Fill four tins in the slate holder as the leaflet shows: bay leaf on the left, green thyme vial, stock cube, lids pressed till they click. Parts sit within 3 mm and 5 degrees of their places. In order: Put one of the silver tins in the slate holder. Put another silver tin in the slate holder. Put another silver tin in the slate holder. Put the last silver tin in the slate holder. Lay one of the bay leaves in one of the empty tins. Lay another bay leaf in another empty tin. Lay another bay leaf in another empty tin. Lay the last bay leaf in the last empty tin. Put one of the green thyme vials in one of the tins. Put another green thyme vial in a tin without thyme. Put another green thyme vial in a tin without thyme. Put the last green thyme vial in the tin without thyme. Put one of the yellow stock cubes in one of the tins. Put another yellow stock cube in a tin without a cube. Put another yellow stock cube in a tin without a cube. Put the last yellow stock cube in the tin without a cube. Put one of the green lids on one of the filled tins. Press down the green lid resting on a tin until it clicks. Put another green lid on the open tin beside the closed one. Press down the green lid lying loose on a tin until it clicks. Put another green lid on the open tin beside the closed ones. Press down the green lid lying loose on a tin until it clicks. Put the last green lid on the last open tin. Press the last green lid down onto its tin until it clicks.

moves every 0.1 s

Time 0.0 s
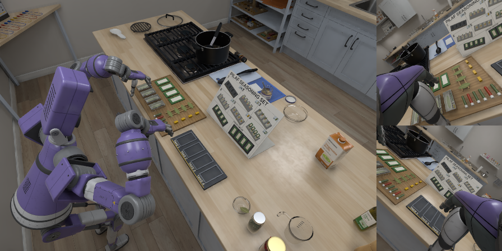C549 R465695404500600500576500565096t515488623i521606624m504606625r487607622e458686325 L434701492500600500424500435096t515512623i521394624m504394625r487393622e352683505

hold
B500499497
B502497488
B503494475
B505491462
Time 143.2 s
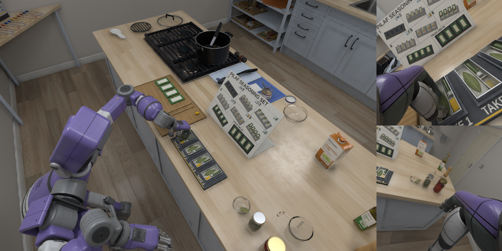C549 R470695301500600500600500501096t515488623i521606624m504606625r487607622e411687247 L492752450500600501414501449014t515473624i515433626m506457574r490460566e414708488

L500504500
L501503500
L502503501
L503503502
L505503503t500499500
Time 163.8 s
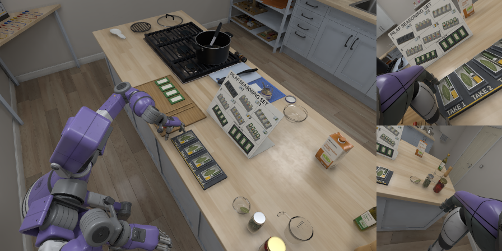C549 R470695301500600500600500501096t515488623i521606624m504606625r487607622e411688248 L481737444501600499414501449083t515506625i521399626m504418624r490460566e412704489

Lt500503499m501485500
hold
hold
hold
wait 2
B501503500
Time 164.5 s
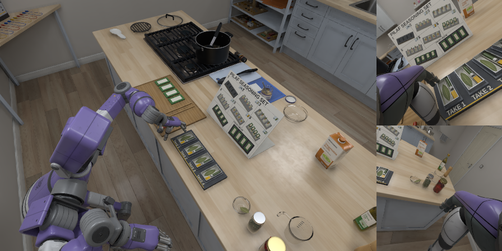C549 R470695301500600500600500501096t515488623i521606624m504606625r487607622e411688248 L481737444501600499414501449096t515512623i524394624m506394626r490460566e412704489

B502508499
B502514498
B503518498
B504522498
B505526497
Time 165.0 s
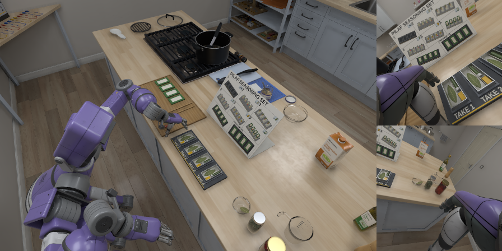C549 R471695307500600500600500500096t515488623i521606624m504606625r487607622e412688255 L483737449501600499414501449096t515512623i524394624m506394626r490460566e414704496

B506530497
B507533496
B507534496
L500500500 B507536496
B507538496
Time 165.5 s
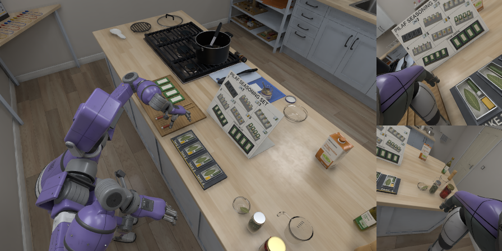C549 R473695322500600500600500499096t515488623i521606624m504606625r487607622e413688272 L487737464501600499413501450096t515512623i524394624m506394626r490460566e419704513

B507538496
B507538496
B507537496
B507536496
B507535496
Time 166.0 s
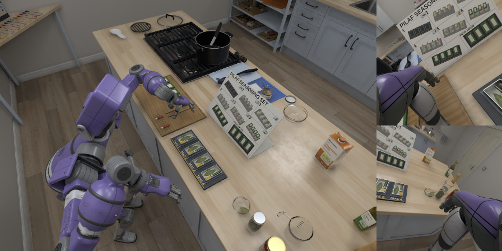C549 R477695342500600500600500497096t515488623i521606624m504606625r487607622e416688291 L493737485501600499413501452096t515512623i524394624m506394626r490460566e425704533

B506532496
B506529497
B505526497
B504522498
B503517498
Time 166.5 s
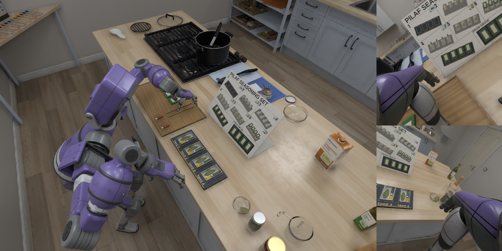C549 R479695356500600500600500496096t515488623i521606624m504606625r487607622e418688305 L497738498501600499412501453096t515512623i524394624m506394626r490460566e430704547

B503513499
B502509499
hold
hold
hold
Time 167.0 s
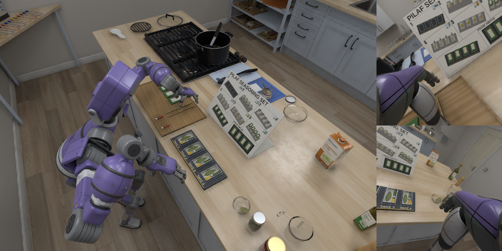C549 R480695360500600500600500496096t515488623i521606624m504606625r487607622e418688309 L498738502501600499412501453096t515512623i524394624m506394626r490460566e431704551

hold
hold
hold
hold
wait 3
L499500501t500498501i500503501
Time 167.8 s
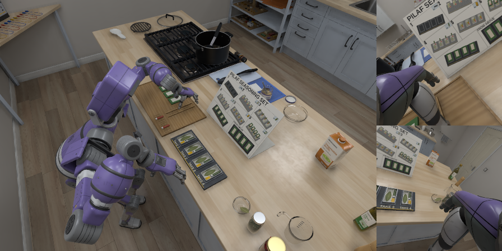C549 R480695359500600500600500496096t515488623i521606624m504606625r487607622e418688309 L498737502501600499412501453096t515512623i524394624m506394626r490460566e431704551

L496500507500503500500t500489501i500509501m500506499
L492500514500507500500t500484501i500514501m500511499
L490500517500512500500t500487501i500512500m500512500
L490500516500517500500i500511500m500513501
L491500515500519500500i500505500m501506500
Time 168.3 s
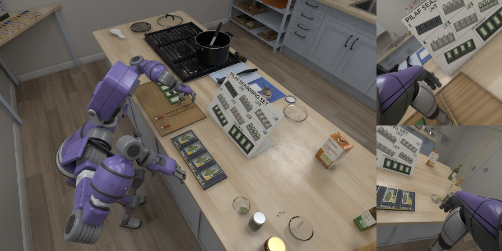C549 R480695360500600500600500496096t515488623i521606624m504606625r487607622e418688309 L495737507501600499406501465073t515496627i524409625m506406625r490460566e419704555

L492500514500519500500t500499498i500504500m501505500
L492500515500519500500t500504500m500502500
L491500515500519500500t500497500i500504500m500505500r500499498
L491500515500519500500t500497500i500501500m500502500r500500501
L491500515500519500500t500499499i500499500r500500501
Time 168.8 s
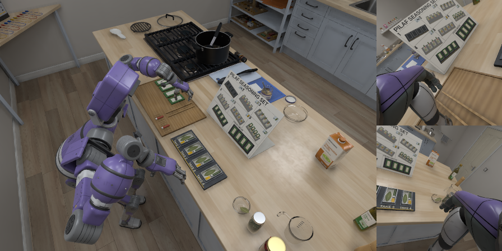C549 R480695359500600500600500496096t515488623i521606624m504606625r487607622e418688309 L490737516501600499400501503063t515494625i524416625m506415625r490460565e402704557

L492501514500519500500t500498499
L492502514500519500500t500499500i500501500m500501500
L492502515500519500500t500494500i500503500m500503499r500500498
L491502515500519500500t500499500i500499500m500499500r499500500e489505500
L491502514500519500500i500498500m500499500r500500501e493504499
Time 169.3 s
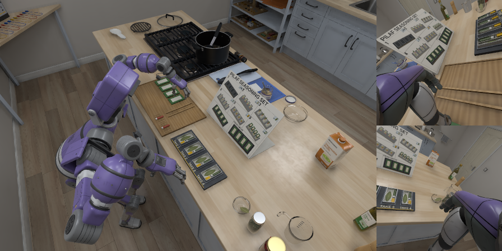C549 R480695359500600500600500496096t515488623i521606624m504606625r487607622e418688309 L485738523501600499406501533059t515491624i524417625m506417625r490460565e394704557

L492503514500520500500r500500501e494503500
L492505514501519500500
L492506514501519500500
L493508513501519500500
L494510512500519500500
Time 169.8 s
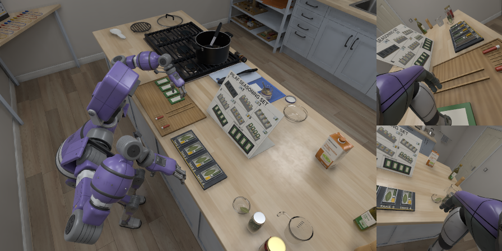C549 R480695359500600500600500496096t515488623i521606624m504606625r487607622e418688309 L481741530501600499425501567062t515492624i524415625m507415625r490460566e392705556

L495513509500519501500
L496514506501519501500
L498515503501516500500
L500514501500511500500
L500509500
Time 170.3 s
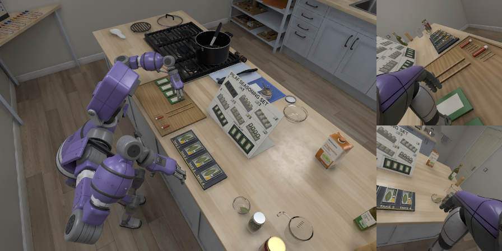C549 R480695359500600500600500496096t515488623i521606624m504606625r487607622e418688309 L479747533501600499447501585062t515492624i524415625m507415625r490460566e396705557

L500504500
hold
hold
L500506499
L499512499500501500500
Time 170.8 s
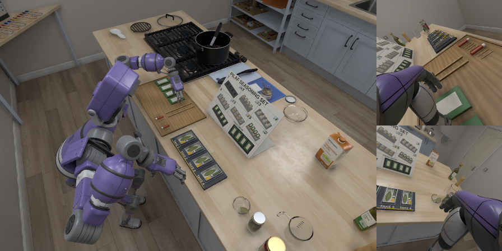C549 R480695359500600500600500496096t515488623i521606624m504606625r487607622e418688309 L479751533500600499449501586062t515492624i524415625m507415625r490460566e397705557

L499514499
L499511500t500497500i500503500m500503500
L500507500t500499500i500508500m500508500
L501504500t500497500i500501500m500501500
Lt500488500i499503500m500504500r500500498
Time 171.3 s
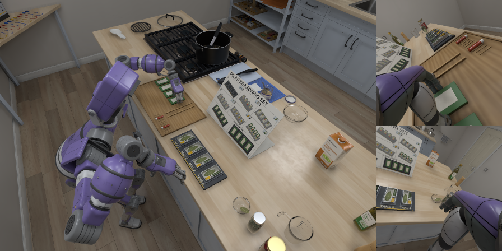C549 R480695359500600500600500496096t515488623i521606624m504606625r487607622e418688309 L479754533500600499450501587057t515491624i524419625m507419625r490460566e397705557

Lt501477497i499507499m500508498r500500497
L500503500t502472496i499511499m499511498r500500497
L500503500500500500500r500500497
L500501499t502474495i499513498m499512497r500500497
L500492499r500500497
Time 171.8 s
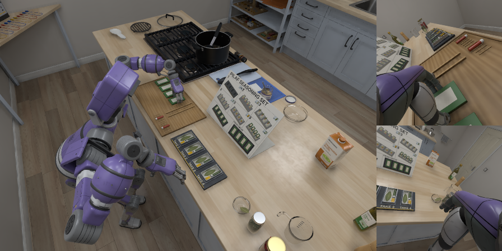C549 R480695359500600500600500496096t515488623i521606624m504606625r487607622e418688309 L479754533500600500450500587052t515487624i523420625m506420625r490460561e397705557

L501480496t501474495r500499497
L506472484r500499497
L511472469
L515482457501500501500r500499498
L517492452
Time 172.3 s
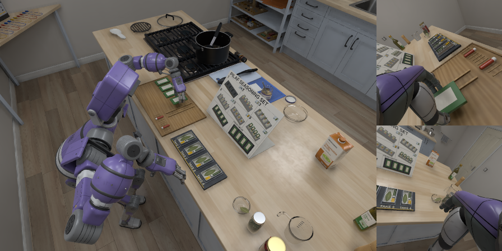C549 R480695359500600500600500496096t515488623i521606624m504606625r487607622e418688309 L483743522500600500450500587052t515487624i523420625m506420625r490458557e402705557

L518498449
L518500449500500501500r500499499
L518500450
L518500448e540498491
L517500449500500500500e539496489
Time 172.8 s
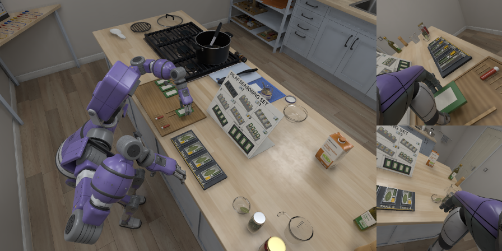C549 R480695360500600500600500496096t515488623i521606624m504606625r487607622e418688309 L494742492498600501450498587052t515487624i523420625m506420625r490457556e422705554

L518500449e542496484
L518501449500500500500e543496481
L518500450500500500500e542497478
L517500449e542498474
L517499448500500500500e542497469
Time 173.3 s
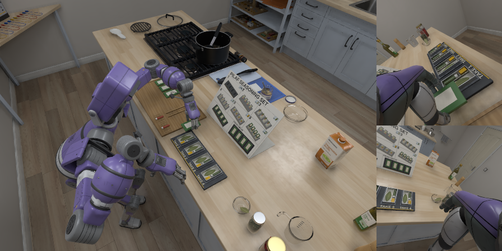C549 R480695360500600500600500496096t515488623i521606624m504606625r487607622e419688309 L503743465497600502450497587051t515487624i523420625m506420625r490457556e445703543

L518499449e539494467
L518501450500500500500
L517502450500500501500
L518500449
L518500449500500500500
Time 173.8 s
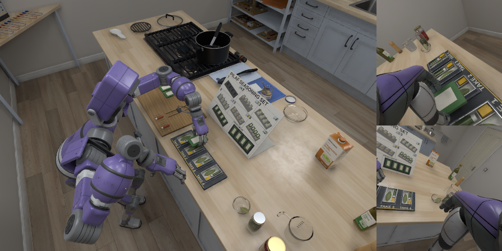C549 R480695360500600500600500496096t515488623i521606624m504606625r487607622e418687309 L512743441495600502450495587051t515487624i523420625m506420625r490457556e464701524

L517500450e525494456
L517500450500499500500
L518500449
L518500449500500500500
L518501450
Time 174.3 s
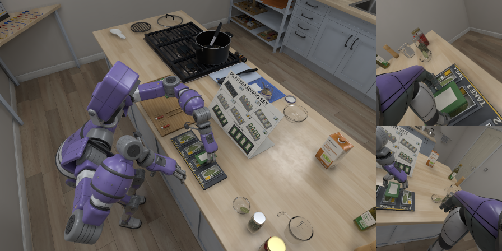C549 R480695359500600500600500496096t515488623i521606624m504606625r487607622e418688309 L522743411493600503450494586051t515487624i523420625m506420625r490457556e476700498

L517501453500500500500e508499447
L516502457e504498449
L512504467
L508506480500500499500
L504504492
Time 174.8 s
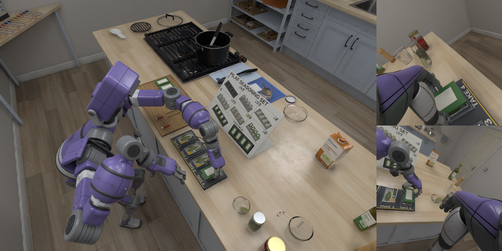C549 R480695359500600500600500496096t515488623i521606624m504606625r487607622e418688309 L529744394493600504450493586051t515487624i523420625m506420625r490457556e479700474

hold
hold
hold
L502505502
L502510503
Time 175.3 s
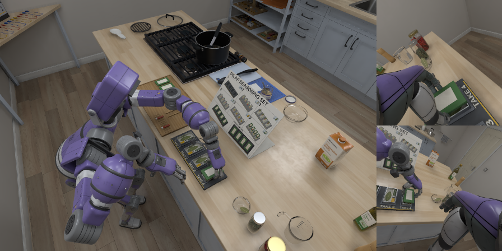C549 R480695359500600500600500496096t515488623i521606624m504606625r487607622e418688309 L529746394494600503450494586051t515487624i523420625m506420625r490457556e479701474

L502510503
L500507501
L497504501500499500500
L495502502
L495503502498500496500
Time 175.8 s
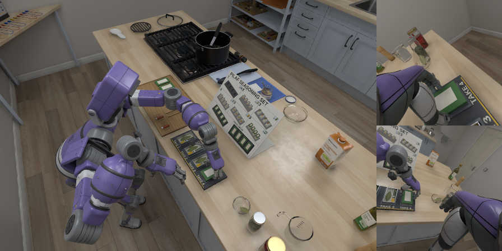C549 R480695359500600500600500496096t515488623i521606624m504606625r487607622e418688309 L528749395494600503449494586051t514487624i523420625m506420625r490457556e479703476

L497504501496501493500
L499503501
L502501500498500499500t501481497i499510499m500510498
Lt500493500i500503500m500503500
L501500500500500500500t500501500i500499500m500499500
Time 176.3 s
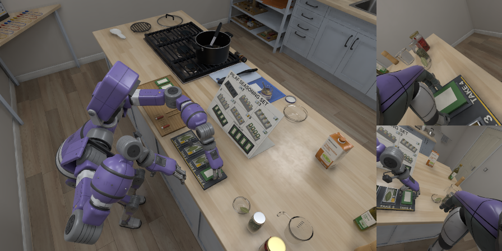C549 R480695359500600500600500496096t515488623i521606624m504606625r487607622e418688309 L528750395500600499450501586052t514487624i523420625m506420625r490457556e479704480

L500500500t500501500i500499500m500499500
Lt500501500i500498500m500498500
Lt500502500i500498500m500498500
Lt500505500i500495500m500495500r500501502
Lt500503500i500497500m500497500r500501505
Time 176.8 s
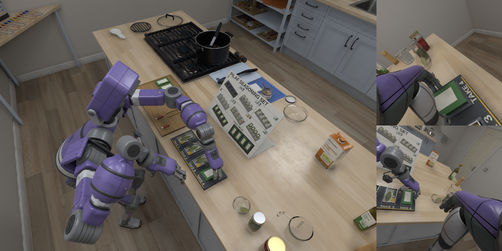C549 R480695359500600500600500496096t515488623i521606624m504606625r487607622e418688309 L528750395500600499450500586062t514492624i523415625m506415625r490458557e479704480

Lm500498500r500503506
Lt501500500r500502506
L500499500r500501505
L500496500
L500493500t500497500i500503500m500503500r500500502
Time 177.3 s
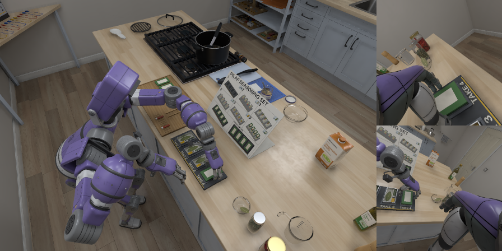C549 R480695359500600500600500496096t515488623i521606624m504606625r487607622e418688309 L528749395500600499450500586063t515493624i523415625m506414625r490460565e479704480

L500493500t500492500i500508500m500508500
L500495499501499500500t500488500i500512500m500512500
L500497499t500489500i500512500m500512500
Lt500491500i500505500m500505500
Lt500497500i500504500m500504500
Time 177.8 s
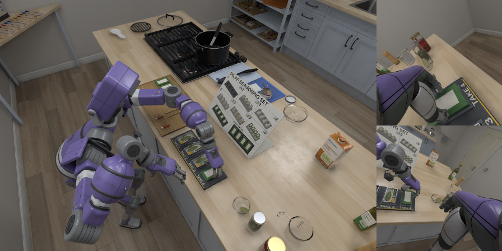C549 R480695359500600500600500496096t515488623i521606624m504606625r487607622e418688309 L528747395500600500449500586035t515478625i523428625m506428625r490460566e479702479

Lt500497500
Lt500495499i500504499m500504499
Lt500498500i500501500m500501500
L500502501499501500500i500499500m500499500
L500506501
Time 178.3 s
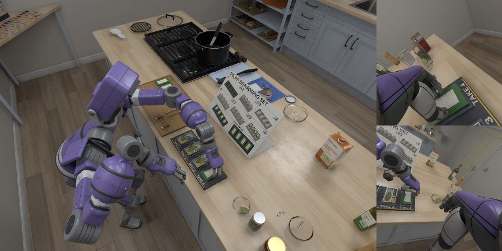C549 R480695359500600500600500496096t515488623i521606624m504606625r487607622e418688309 L528748395500600500450500586030t515476624i523431625m506430625r490460566e479703480

L500509500t500501500
L500512500
L500515500501500500500
L500515500i501499501m501500501
hold
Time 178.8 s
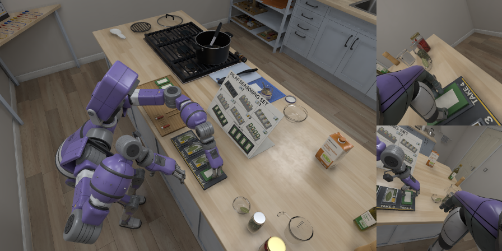C549 R479695360500600500600500496096t515488623i521606624m504606625r487607622e418688309 L528748395501600499450501586031t515476624i524431625m506431625r490460566e479704480

Lt500497500i501500500m500501500
Lt500492499i500503500m500503499r500499498
L500513500t500490499m500504499r500500497
L500506500t500491498i499503499m500503499r500500497e500498501
L500498501t500492499m500501500r500500498
L498491508t500501500i500498500m500495501
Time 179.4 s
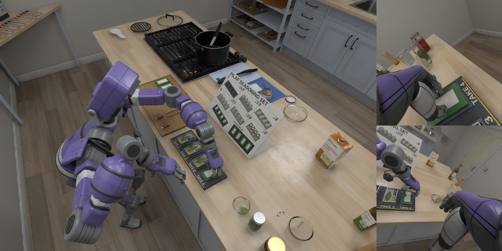C549 R480695360500600500600500496096t515488623i521606624m504606625r487607622e418688309 L528748395500600500450500586023t515471623i523432625m506434624r490460563e479702480

L494485517t500515501i501488501m500487501r500500502
L488489531t500521501i501483501m500482501r500500504
L484495542t500517501i500487500
L482498550m500493500e489498554
L481499552e485499554
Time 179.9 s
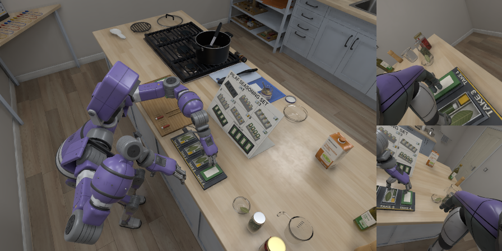C549 R480695359500600500600500496096t515488623i521606624m504606625r487607622e418688309 L522743412501600500450501586060t515491625i524416625m506415625r490460566e476700500

L481500551i500499500e482500550
L481501551e478500549
L482500551
L482501551
L482500550
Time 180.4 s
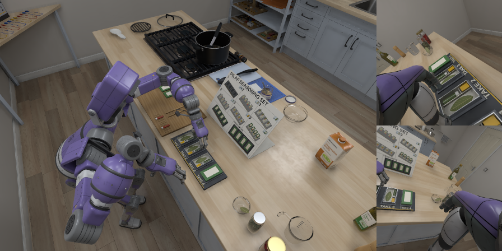C549 R480695360500600500600500496096t515488623i521606624m504606625r487607622e418688309 L512743439501600499450501586062t515492625i524415625m507415625r490460566e464701525

L481500552
L481500551e463502538
L481501552e459502537
L481500552e458503532
L482500551e459504527
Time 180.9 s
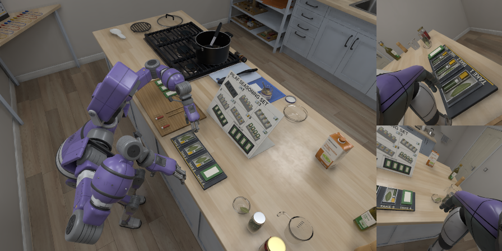C549 R480695359500600500600500496096t515488623i521606624m504606625r487607622e418688309 L501743465501600499450501586062t515492625i524415625m507415625r490460566e443703544

L482500552e456502525
L481501551
L481499551
L482501551
L483501550
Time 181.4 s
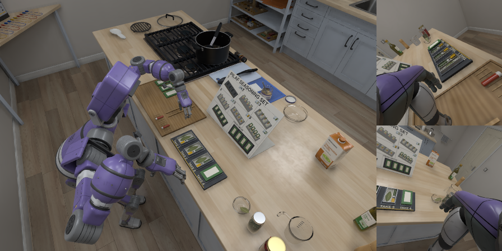C549 R480695359500600500600500496096t515488623i521606624m504606625r487607622e418688309 L492743490501600500450501586062t515492625i524415625m507415625r490460566e419705555

L482500550
L481500551
L481500551
L482500550
L482500551
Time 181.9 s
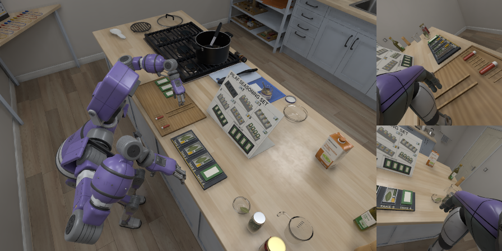C549 R480695359500600500600500496096t515488623i521606624m504606625r487607622e418688309 L482743517501600499450501586062t515492625i524415625m507415625r490460566e400705557

L482501550
L482501550e482503499
L483504547e485503499
L485508542e489502499
L490512528e495501500
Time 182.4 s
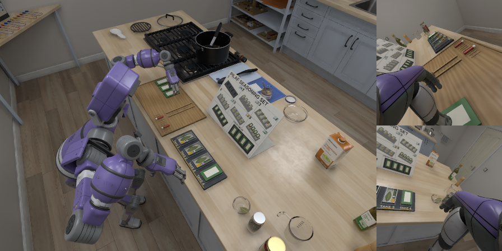C549 R480695360500600500600500496096t515488623i521606624m504606625r487607622e418688309 L471745545501600499450501586062t515492625i524415625m507415625r490460566e390706556

L495515514
L499510505
hold
L500500500500500500500
hold
L500501499
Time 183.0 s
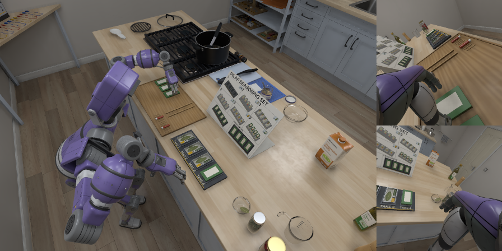C549 R480695359500600500600500496096t515488623i521606624m504606625r487607622e418688309 L470749549500600499450501586062t515492625i524415625m507415625r490460566e390706556

L500506499
L499511499
L499512499
L500510500t500498500i500503500m500503500
L500507500t500501500i500508500m500509500
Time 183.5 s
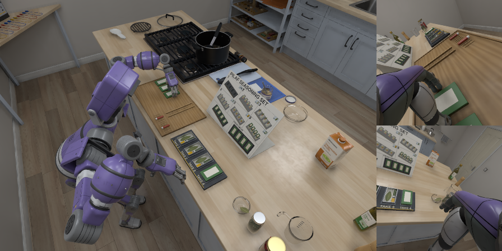C549 R480695359500600500600500496096t515488623i521606624m504606625r487607622e418688309 L470754548500600500450501586060t515491625i524417625m506417625r490460566e389706556

L500504500t500499500i500501500m500501500
Lt500489499i500503500m500504499r500500498
Lt501478497i499507499m500507498r500500497
Lt502473496i499512499m499511498r500500497
Li499512499m499511498r500500497
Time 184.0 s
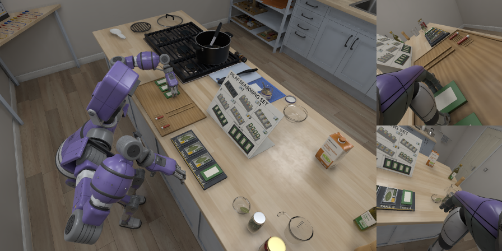C549 R480695359500600500600500496096t515488623i521606624m504606625r487607622e418688309 L470754548500600500450501586052t515487624i524420625m506420625r490459563e389706556

L501500499t501475496i499514498m500514497r500500497
L501490499r500500497
L502478495m500513497r500499497
L506471481
L512474466500500501500r500499497
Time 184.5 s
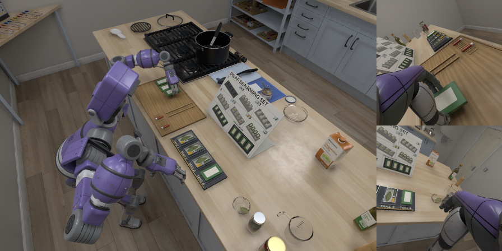C549 R480695360500600500600500496096t515488623i521606624m504606625r487607622e418688309 L471747545501600500450501586052t515487624i524421625m507421625r490459559e390706556

L516484455
L518494449500500501500
L518499446r500499499
L518499447500500500500
L519500447500500501500
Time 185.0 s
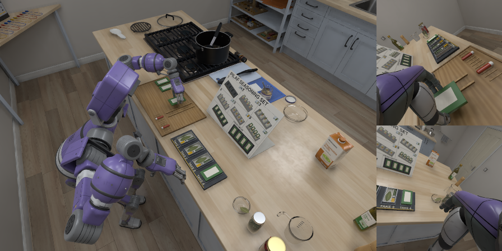C549 R480695360500600500600500496096t515488623i521606624m504606625r487607622e418688309 L481742516498600501450499586052t515487624i524421625m507421625r490457556e401705557

L519500447
L518500447500500500500
L518500447500500500500
L518500448e543498490
L519500447500500500500e546494486
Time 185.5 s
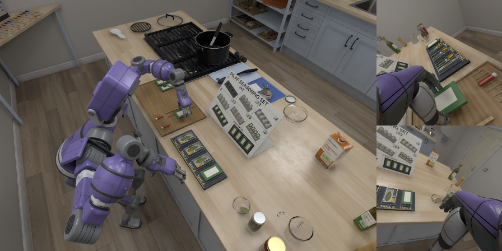C549 R480695360500600500600500496096t515488623i521606624m504606625r487607622e418687309 L490743491497600501450498586052t515487624i524421625m507421625r490457556e422705554

L519499446e547494481
L518500447500499500500
L518500447500500501500
L518500447
L519500447500500500500
